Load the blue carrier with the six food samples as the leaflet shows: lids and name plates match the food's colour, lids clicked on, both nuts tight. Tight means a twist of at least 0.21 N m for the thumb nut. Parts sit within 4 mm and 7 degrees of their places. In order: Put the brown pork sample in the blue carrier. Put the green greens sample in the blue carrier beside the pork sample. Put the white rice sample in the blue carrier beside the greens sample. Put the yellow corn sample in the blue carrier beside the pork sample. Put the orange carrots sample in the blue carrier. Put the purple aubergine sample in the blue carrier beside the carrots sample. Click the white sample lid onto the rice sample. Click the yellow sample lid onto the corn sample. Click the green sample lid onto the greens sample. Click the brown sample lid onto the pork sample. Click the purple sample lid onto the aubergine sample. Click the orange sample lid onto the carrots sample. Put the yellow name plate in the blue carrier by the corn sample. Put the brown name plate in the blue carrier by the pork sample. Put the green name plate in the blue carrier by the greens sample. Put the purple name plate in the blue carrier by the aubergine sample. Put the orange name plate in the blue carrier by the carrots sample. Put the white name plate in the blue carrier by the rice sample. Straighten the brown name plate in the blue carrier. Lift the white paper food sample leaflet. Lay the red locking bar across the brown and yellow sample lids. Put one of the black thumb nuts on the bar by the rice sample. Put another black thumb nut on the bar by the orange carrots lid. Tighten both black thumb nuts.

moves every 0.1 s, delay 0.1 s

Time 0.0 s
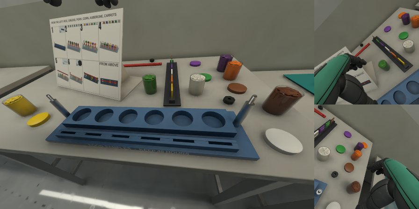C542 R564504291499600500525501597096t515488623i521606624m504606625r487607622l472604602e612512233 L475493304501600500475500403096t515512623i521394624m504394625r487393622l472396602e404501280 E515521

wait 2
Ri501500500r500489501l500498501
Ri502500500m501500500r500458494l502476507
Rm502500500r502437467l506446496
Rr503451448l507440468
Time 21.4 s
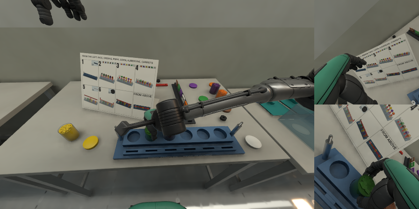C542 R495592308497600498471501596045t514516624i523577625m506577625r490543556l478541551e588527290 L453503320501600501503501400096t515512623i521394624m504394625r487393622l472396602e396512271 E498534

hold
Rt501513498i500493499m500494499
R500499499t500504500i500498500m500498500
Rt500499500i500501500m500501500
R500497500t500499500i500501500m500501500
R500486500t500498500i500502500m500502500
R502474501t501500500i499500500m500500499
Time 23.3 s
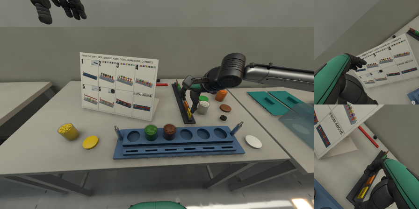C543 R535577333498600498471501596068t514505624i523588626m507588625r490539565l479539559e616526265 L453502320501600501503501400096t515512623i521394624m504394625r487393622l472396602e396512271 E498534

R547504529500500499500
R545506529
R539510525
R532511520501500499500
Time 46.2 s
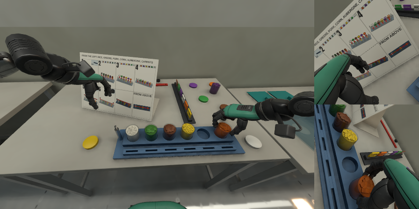C543 R569591311500600501428499569048t514514624i524577625m506577626r490543555l478542550e628537222 L445567329500600500478500403064t515493625i524414626m506414626r490460566l478461559e377536250 E498534

R500485499t500499500i500502500m500502500
R501470501500501500500t500501500i500501500m500500499
R508459508500506499500t500495500i500505500m500506500r500499501l500499501
R517457518500512500500t500491500i500510500m500510500r500499502l501497503
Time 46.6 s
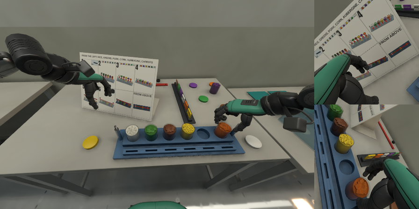C543 R570581312500600501430499572051t514513624i524580625m506579625r490543556l478542551e628537222 L445567329500600500478500403064t515493625i524414626m506414626r490460566l478461559e377536250 E498534

R526466529500515500500t501492500r500499505l500499504
R532477537499516500500t501496500r500499504l501498504
R535487543499516500500m500502500r500499506l501499505
R534492546500517500500
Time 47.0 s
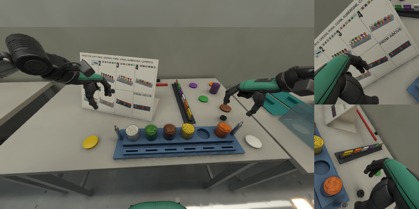C543 R582570326500600500448500585068t515505624i524588625m506588625r490541561l479539556e628535230 L445567329500600500478500403064t515493625i524414626m506414626r490460566l478461559e377536250 E498534

R531497549501517500500r500499504l500501503
R528499551501516500500r500500502l500500502
R524502553500516499500r500500502e492492538
R520505554500516499500r500500501e488490541
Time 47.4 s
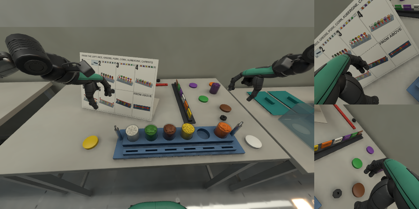C543 R593569344499600500466500594068t515505624i524588625m506588626r490541565l478539559e627534240 L445567329500600500478500403064t515493625i524414626m506414626r490460566l478461559e377536250 E498534

R515506556501517499500e484491542
R511509556501517499500e480495544
R506510557501517500500e474496548
R503512557501516500500e468496549
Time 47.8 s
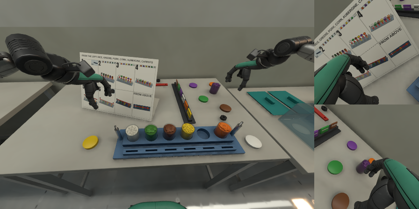C543 R599571367499600499490501599068t515505624i524588625m506588626r490540566l478539560e620530258 L445567329500600500478500403064t515493625i524414626m506414626r490460566l478461559e377536250 E498534

R500514557501516499500
R498517555501516499500
R496520547501515499500
R496521537502513499500
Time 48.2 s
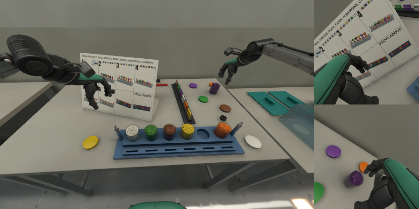C542 R599578392498600499515501599068t515505624i524588625m506588626r490540566l479539560e598531284 L445567329500600500478500403064t515493625i524414626m506414626r490460566l478461559e377536250 E498534

R498514521502508498500
R500506508
hold
hold
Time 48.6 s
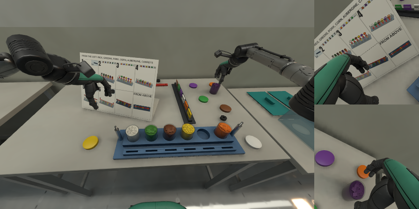C543 R599582398500600500522500598068t515505624i524588625m506588626r490540566l479539560e591533289 L445567329500600500478500403064t515493625i524414626m506414626r490460566l478461559e377536250 E498534

R501513500
R502525500
R501529500
R501524500t500503500i500497500m500497500
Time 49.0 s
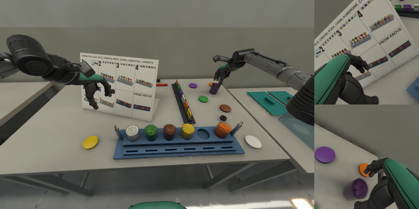C542 R599588398500600500522500598068t515505624i524588625m506588626r490540566l479539560e591536289 L445567329500600500478500403064t515493625i524414626m506414626r490460566l478461559e377536250 E498534

R500516500t500508500i500492500m500492500
R500509499t500512500i500488500m500488500
R499504500t500511500i500488500m500488500
R500502500t500510500i499489500m500489500
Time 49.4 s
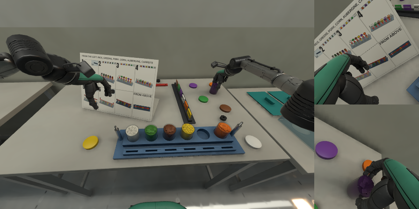C542 R599595398500600501522499598049t515514625i524578625m506578626r490540566l479539560e590539289 L445567329500600500478500403064t515493625i524414626m506414626r490460566l478461559e377536250 E498534

Rt500502500i499500500m500500499
Rt501509499i499498499m500499498r500500498l500501498
Rt501516497i499495498m500496497r500500497l501500497
R500498499i499493498m500494498r500500497l501501497
R499486497500498500500t501517497i499489499m500490498r500500497l501501497
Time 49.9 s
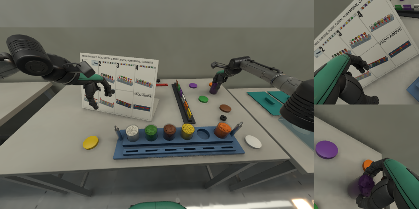C542 R599595398500600501522499598045t515517624i524577625m506577625r490540564l479539557e590539289 L445567329500600500478500403064t515493625i524414626m506414626r490460566l478461559e377536250 E498534

R496472493501494500500r500500497
R490465481501490501500r500500497l500500498e533480478
R483466468500487501500r500500497l500500498
R478473457499485500500
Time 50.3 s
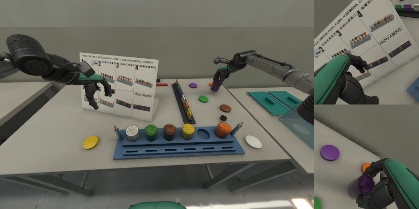C543 R596585392500600501512499599045t515516624i524576626m506576625r490540560l479540554e602532281 L445567329501600500478500403064t515493625i524414626m506414626r490460566l478461559e377536250 E498534

R475477453500484500500r500501497l500501498
R474482452500484501500
R473485451499484501500
R473488451499484500500m500492498r500501499l500501499
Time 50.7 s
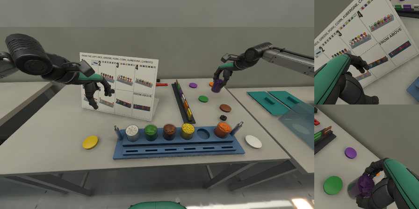C543 R586577374500600502490498599045t515516624i524576626m506576625r490541557l478541552e616531266 L445567329500600500478500403064t515493625i524414626m506414626r490460566l478461559e377536250 E498534

R473490450499484500500e518498470
R473491450499484501500
R473491450498484501500r499501499
R473493450498484501500
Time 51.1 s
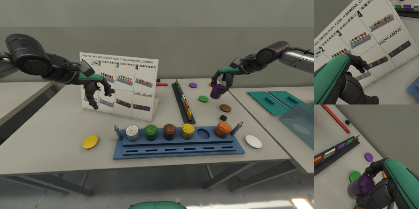C543 R576573356500600501471499596045t515516624i524576626m506576625r490542556l478542551e621531256 L445567329501600500478500403064t515493625i524414626m506414626r490460566l478461559e377536250 E498534

R472495451499484500500
R472496450499484500500
R473497450499484500500
R473498450499484501500
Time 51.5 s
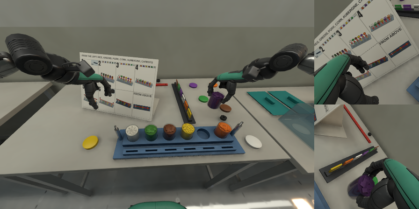C543 R564571335500600501450499587045t515516624i524576626m506576625r489543556l478542551e625532245 L445567329500600500478500403064t515493625i524414626m506414626r490460566l478461559e377536250 E498534

R473500451499484501500
R475504456499485501500
R479507464499487501500
R487506478499492501500
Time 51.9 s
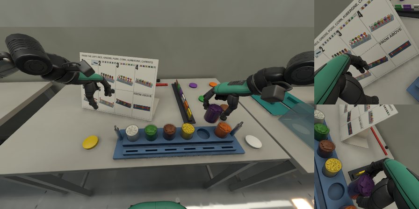C543 R553571315499600501432499573045t515516624i524576626m506576625r489543556l478542551e627534236 L445567329500600500478500403064t515493625i524414626m506414626r490460566l478461559e377536250 E498534

R495502492499497500500
R500500499
hold
R500500500
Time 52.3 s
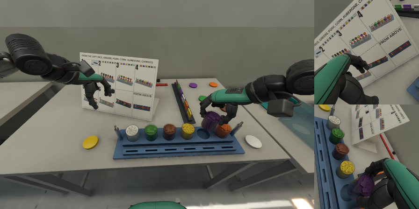C543 R550573310499600500427499568045t515516624i524576626m506576625r489543556l478542551e628534234 L445567329500600500478500403064t515493625i524414626m506414626r490460566l478461559e377536250 E498534

R500509500499500501500
R501520500
R501527500499500501500
R501527500499500501500
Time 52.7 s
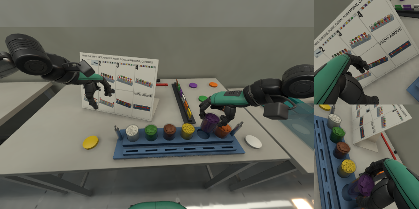C543 R550579310498600499427499569045t515516624i524576626m506576625r489543556l478542551e628535234 L445567329500600500478500403064t515493625i524414626m506414626r490460566l478461559e377536250 E498534

R501521500499500501500
R500515500
R499514500
R500516499
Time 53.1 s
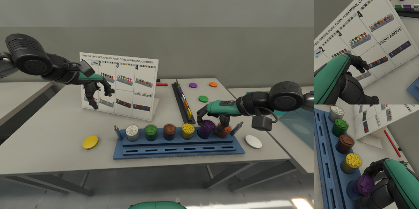C543 R550587310497600497427499569045t515516624i524576626m506576625r489543556l478542551e628536234 L445567329500600500478500403064t515493625i524414626m506414626r490460566l478461559e377536250 E498534

R500512499
hold
hold
hold
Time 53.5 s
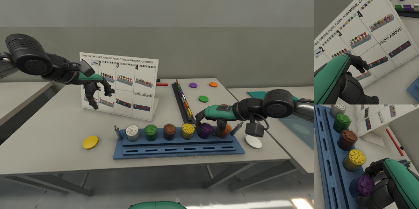C543 R550591310497600498427499569045t515516624i524576626m506576625r489543556l478542551e628536234 L445567329500600500478500403064t515493625i524414626m506414626r490460566l478461559e377536250 E498534

Rt500509499i499495499m500496499 L498488497
R500499500t500501500i500499500m500499500 L494476493
Rt500499500i500501500m500501500 L486468485
R500497500t500499500i500502500m500501500 L479468477
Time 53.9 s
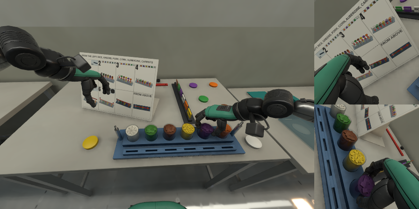C543 R550591310497600497427499569047t515515624i524577626m506577625r489543556l478542551e628536234 L444560327501600500477500403064t515493625i524414626m506414626r490460566l478461559e376534247 E498534

R500486499t500498500i500502500m500502500 L473473471
R501474499t501500500i500501500m500501500 L471479469
R508466499500503500500t500495500i500505500m500505500r500499501l500499501 L474489472500500501500
R517465498500507500500t500490500i500510500m500510500r501497503l500500503 L480497478
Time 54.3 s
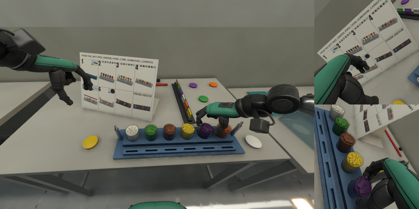C543 R551584310497600498427499569050t515513624i524579626m506579625r489543556l478542551e628535232 L433550316500600501478501403064t515493625i524414626m506414626r490460566l478461559e372532232 E498534

R531470497500509500500t500490500i499511500m500511500r500498506l500499504e501504474 L489501487e498499483
R542478496500510500500r500499505l501498506e500508467 Le499499492
R548485496500511500500l501498503e499510464
R550491495500512499500r500500502l500500502
